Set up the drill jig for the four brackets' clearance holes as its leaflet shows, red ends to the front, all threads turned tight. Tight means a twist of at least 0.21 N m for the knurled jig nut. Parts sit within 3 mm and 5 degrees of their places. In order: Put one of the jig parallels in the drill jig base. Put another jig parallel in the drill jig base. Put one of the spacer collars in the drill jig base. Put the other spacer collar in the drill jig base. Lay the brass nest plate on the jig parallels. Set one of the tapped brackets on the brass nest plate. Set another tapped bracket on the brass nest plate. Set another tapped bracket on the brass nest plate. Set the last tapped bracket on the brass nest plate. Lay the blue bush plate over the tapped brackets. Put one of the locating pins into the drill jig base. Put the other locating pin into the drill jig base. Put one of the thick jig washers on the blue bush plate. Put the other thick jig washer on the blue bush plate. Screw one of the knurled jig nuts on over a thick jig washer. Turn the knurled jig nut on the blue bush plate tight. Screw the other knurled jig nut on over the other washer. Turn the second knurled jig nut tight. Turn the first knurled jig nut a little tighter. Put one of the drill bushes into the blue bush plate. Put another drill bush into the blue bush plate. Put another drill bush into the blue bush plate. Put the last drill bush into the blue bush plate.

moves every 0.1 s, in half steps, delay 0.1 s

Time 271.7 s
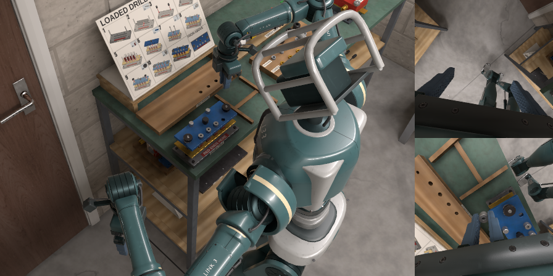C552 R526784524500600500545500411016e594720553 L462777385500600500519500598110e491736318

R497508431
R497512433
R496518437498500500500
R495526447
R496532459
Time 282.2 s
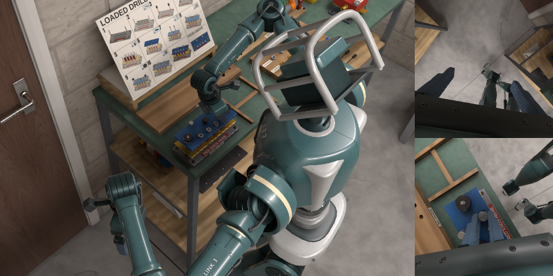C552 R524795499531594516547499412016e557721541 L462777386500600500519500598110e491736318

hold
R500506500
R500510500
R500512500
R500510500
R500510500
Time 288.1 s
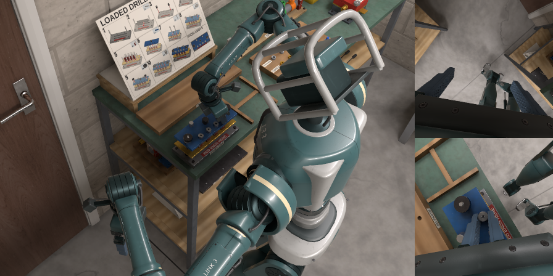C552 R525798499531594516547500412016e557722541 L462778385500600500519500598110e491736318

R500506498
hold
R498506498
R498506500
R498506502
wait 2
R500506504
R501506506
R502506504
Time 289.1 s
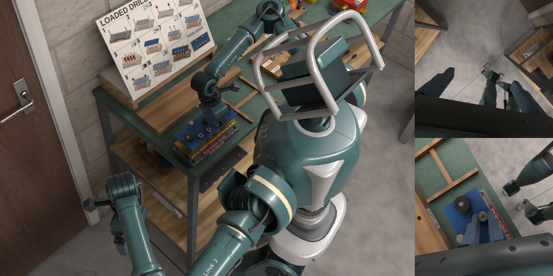C552 R525798499532593516547499412016e557722541 L462777385500600500519500598110e491736318

hold
R504506504
R506506503
hold
R506506501
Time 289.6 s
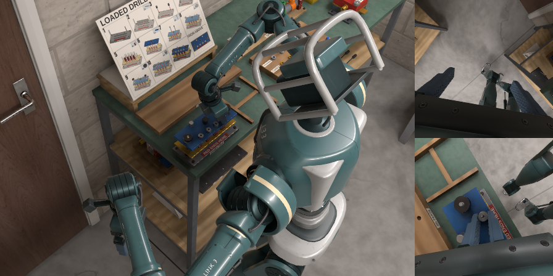C552 R525798499531594516547499412016e558722542 L462778385500600500519500598110e491736318

R506508499
hold
R506506497
R505506494
hold
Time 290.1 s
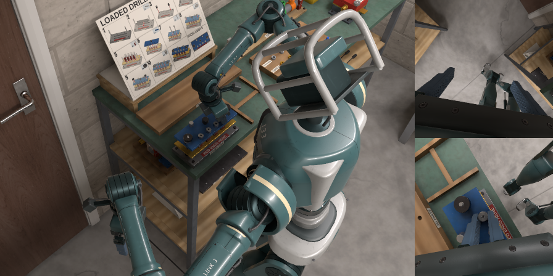C552 R525798499531594517547500412016e558722542 L462778386500600500519500598110e491736318

R503506494
R501506492
R499506494
hold
R497506494
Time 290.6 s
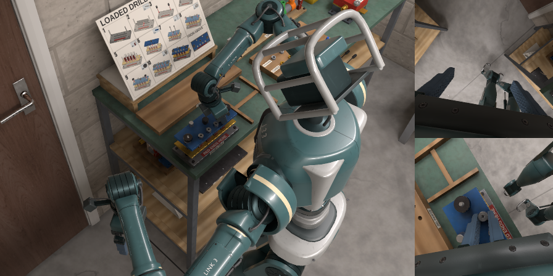C552 R525798499532593517547500412016e557722541 L462777386500600500519500598110e491736318

R494506495
R494506497
R496506496
hold
R498504498
R500504498
hold
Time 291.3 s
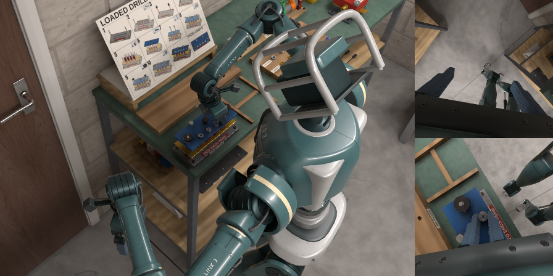C552 R525798499532593517547499412016e557722541 L462777386500600500519500598110e491736318

R498506500
R498506502
R498506504
R497506506
R497506508
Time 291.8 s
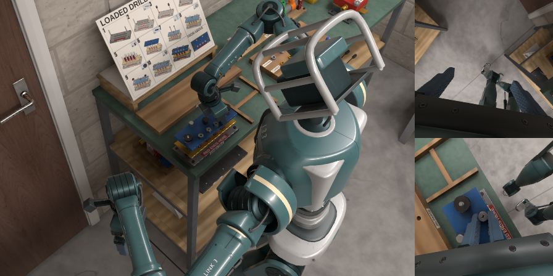C552 R525798499532593516547499412016e557722541 L462777385500600500519500598110e491736318

R499506510
hold
R501506512
R503506510
R503508508
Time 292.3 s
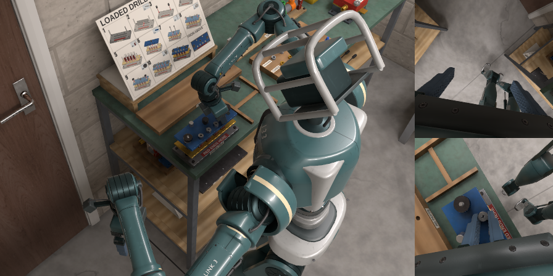C552 R525798499531594515547498412016e558723542 L462778385500600500519500598110e491736318

R504508504
R502506502502502498500
R502506498
R502508496
R500508496
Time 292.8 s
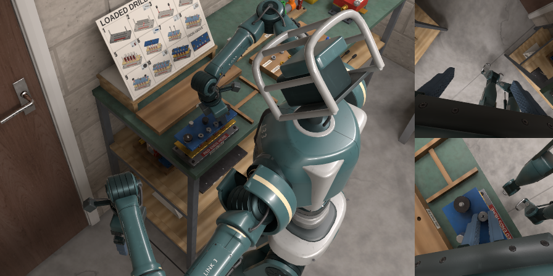C552 R525798499532594516547499411016e558722542 L462777386500600500519500598110e491736318

R500506496
hold
R502506496498498500500
hold
R503506492
hold
R505506490
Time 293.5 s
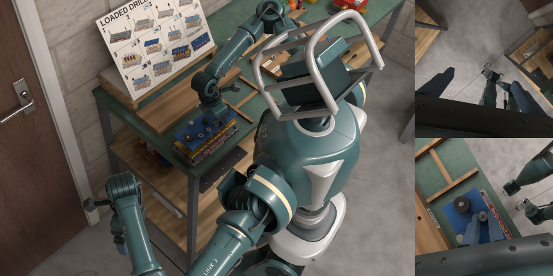C552 R525798499532594516547499412016e557722541 L462777386500600500519500598110e491736318

R505506488
R505504486
R503506488498500498500
R500500500500500500500
hold
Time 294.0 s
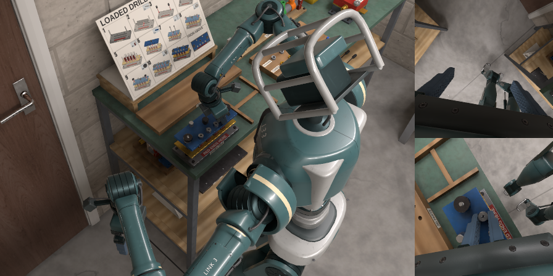C552 R525798499531593517547500412016e557722541 L462777386500600500519500598110e491736318

hold
hold
R500500498
R500500498500500500510
R500500498500500500507
hold
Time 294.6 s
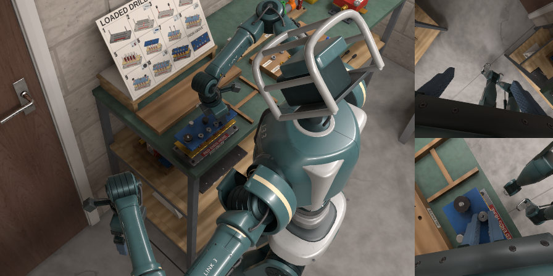C552 R525798499531594517547500412020e557722541 L462777386500600500519500598110e491736318

hold
R500498502497500506500
R502492502490500517500
R502488502485500525500
R502488502485500529500
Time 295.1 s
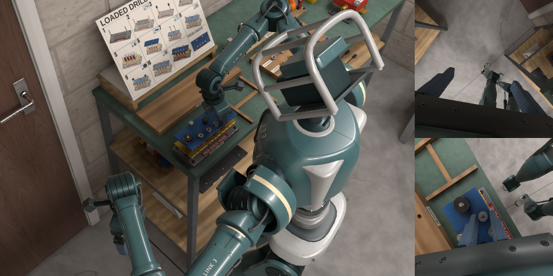C552 R525797499523596512547500412023e561722543 L462778385500600500519500598110e491736318

R500488500483500528500
R500486500483500528500
R502488500488500523500
hold
R500500500498500502500
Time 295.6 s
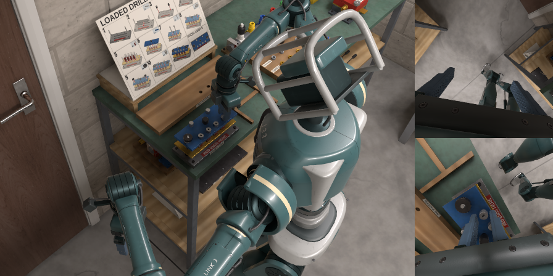C552 R526793499500600499547499412023e578723551 L462777386500600500519500598110e491736318

hold
hold
R500500500500500500476
hold
hold
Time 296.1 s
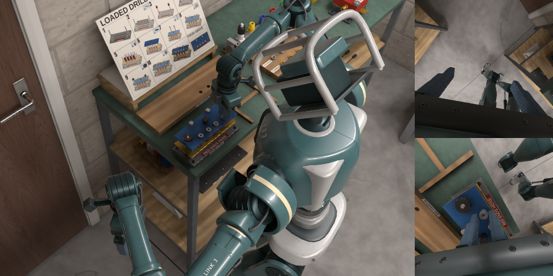C552 R525793499500600498548498412015e579723551 L462777386500600500519500598110e491736318

hold
hold
hold
R500502500
R500510500
R500518500
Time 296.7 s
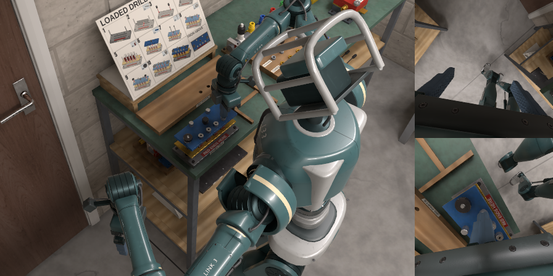C552 R525793499500600498548499412000e579723551 L462777386500600500519500598110e491736318

R500514500
hold
hold
hold
R500514500
R500518500
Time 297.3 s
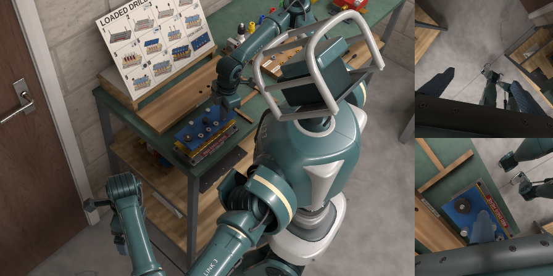C552 R525794499499600499548499412000e579724551 L462778385500600500519500598110e491736318

R500522500
R500526500
R500530500
R500532500
R500534500
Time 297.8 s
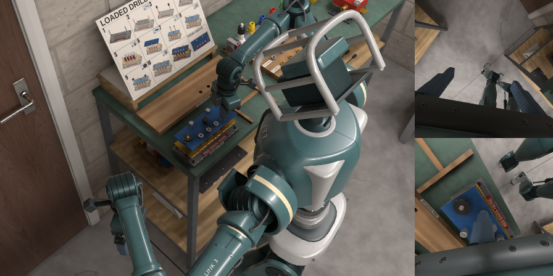C552 R525796499499600499548499412000e578724551 L462777385500600500519500598110e491736318

R500538500
R498502502500500500500
hold
R498504500498500500500
R502502498
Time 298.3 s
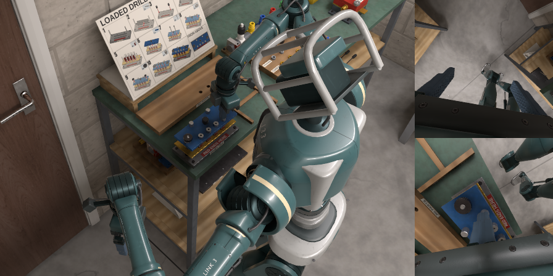C552 R525796499499600499548499412000e578724551 L462778386500600500519500598110e491736318

hold
R502502498500500500500
hold
R504488498
R504466498
R504434498
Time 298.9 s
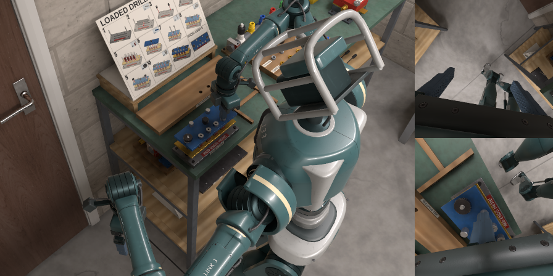C552 R525795499500600499548499412000e578724551 L462777386500600500519500598110e491736318

R506410499500500500540
R512400497500500500540
R523398494500500498540e525450494
R544412486498500498540e535456496
R567438477498500500540e548470499
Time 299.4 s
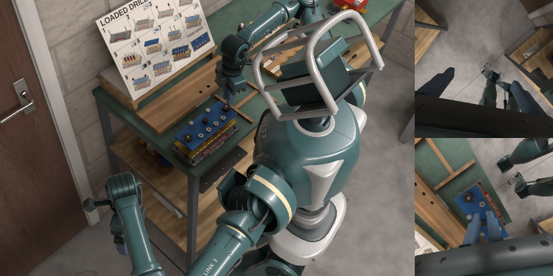C552 R528771499499600499547499412018e584714550 L462777386500600500519500598110e491736318

R579470472500500500540
R581496472500500500540
R563514478500500498535
R533520487
R513516495
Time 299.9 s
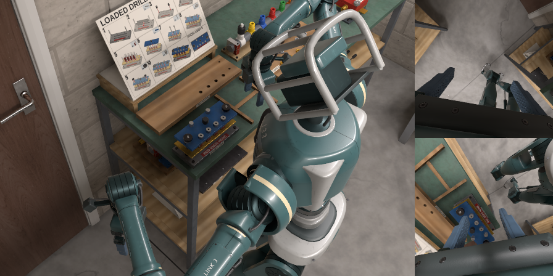C552 R547764492499600499547499412063e596710551 L462777385500600500519500598110e491735318

hold
R500502500
hold
hold
hold
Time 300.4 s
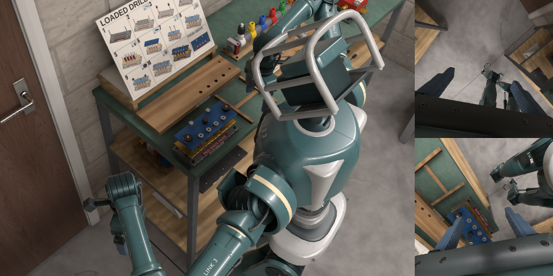C552 R549766492500600498547499412080e596711551 L462777386500600500519500598110e491735318

hold
hold
hold
hold
hold
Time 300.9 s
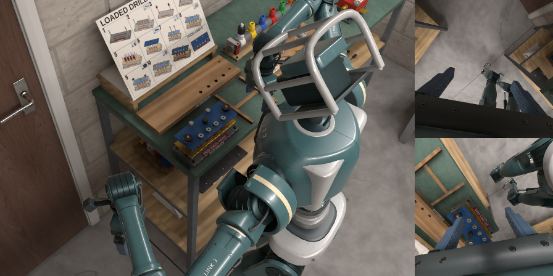C552 R549766492500600498547499412080e596711551 L462777386500600500519500598110e491735318

done
